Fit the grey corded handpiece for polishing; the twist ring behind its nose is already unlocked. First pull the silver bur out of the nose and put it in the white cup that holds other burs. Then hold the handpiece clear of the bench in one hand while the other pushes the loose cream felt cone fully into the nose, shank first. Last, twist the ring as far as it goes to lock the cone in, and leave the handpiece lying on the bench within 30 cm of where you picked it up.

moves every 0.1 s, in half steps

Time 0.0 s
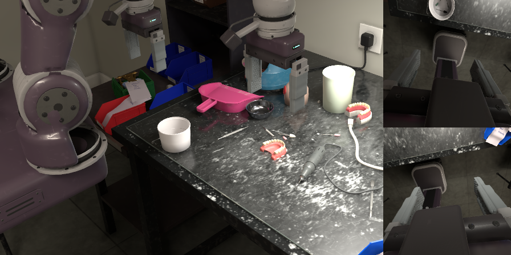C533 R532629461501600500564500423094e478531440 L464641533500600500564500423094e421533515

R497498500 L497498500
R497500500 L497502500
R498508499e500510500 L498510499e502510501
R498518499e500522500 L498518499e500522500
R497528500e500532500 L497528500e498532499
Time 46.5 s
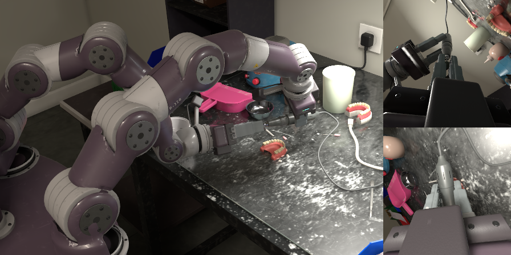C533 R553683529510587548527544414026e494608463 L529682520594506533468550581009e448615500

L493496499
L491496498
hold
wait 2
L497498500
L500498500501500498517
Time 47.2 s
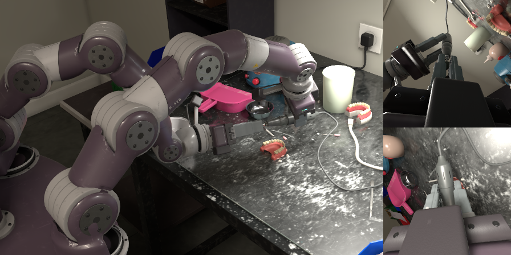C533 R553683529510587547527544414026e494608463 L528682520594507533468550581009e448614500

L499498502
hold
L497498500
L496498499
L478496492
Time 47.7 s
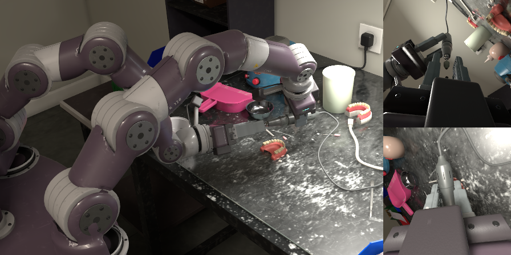C533 R553683529510587548527544414026e494608463 L528682520594506533468549581026e448615500

R498498499498498499500 L458496485
R502510494495488493500 L444494481
R509522489490478490500 L438494478500500500540
R516530487485468483500 L447494480500500500540
R520532485482458478500 L460496486500500500540
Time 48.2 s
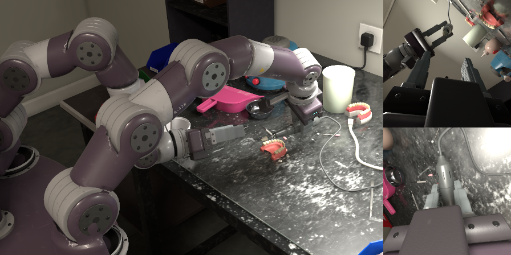C533 R556689527510590541548532418026e497612464 L514681514594507533468549581068e444611496

R519530482479454478500 L478498492500498500535
R519530482478454477500
R518532484479454475500
R517538485480456477500
R513544487485466483500
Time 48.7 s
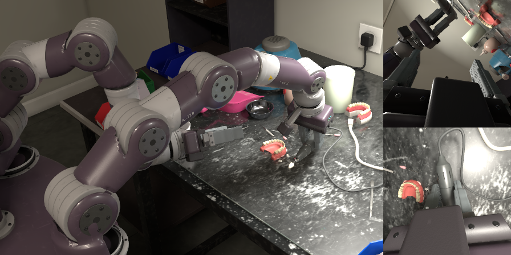C533 R562697523514595529580506440026e500620467 L512681514594507534467549581094e444610495

R508550491490478490500
R504542495495490493500
R500528497
R497520500
R497516500
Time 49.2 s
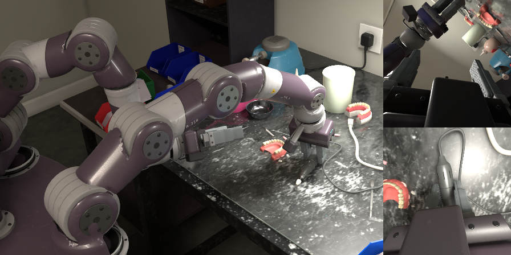C533 R563709522516595526586500449026e502626469 L512681514594507534467549581094e444610495

R497508500
L497498500
hold
hold
R496498499500500500516
hold
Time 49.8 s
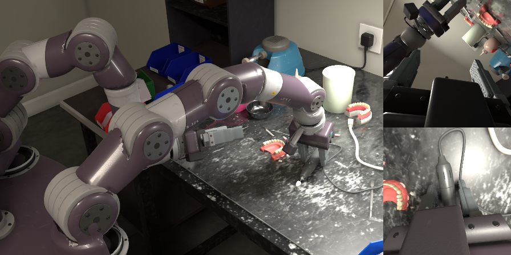C533 R563710522516595526586500449042e502627469 L512681514594507534467549581094e444610495

hold
R498498499
R498488499
R497468500
R496444499
R494426498
